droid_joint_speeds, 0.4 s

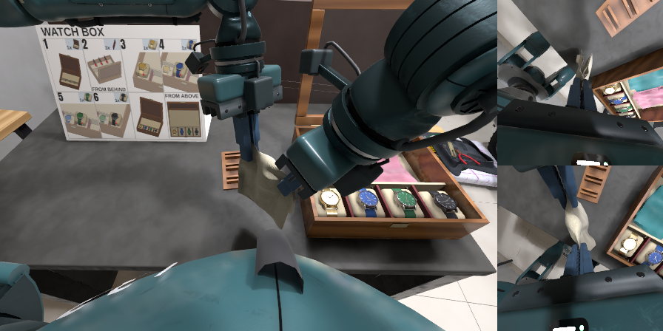R joints 101 35 -75 137 -83 81 60, 287 -32 191, 17 33 -93, 71 -69 -12, 3. L joints 113 25 -98 103 -51 85 121, 347 30 191, -29 -13 -95, 71 -70 -12, 3. Torso joints 257. Base. Head 6 49. Camera 107 8 432, 66 7 -75, 10 -100 0

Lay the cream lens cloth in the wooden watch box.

[-0.27, 0.84, 0.30, 0.10, 0.53, 0.05, -1.23, 1.00, 0.11, -0.39, -0.04, -0.08, 0.15, -0.29, 0.74, 0.95, 0.000, 0.000, 0.000, 0.000, 0.00, 0.00]
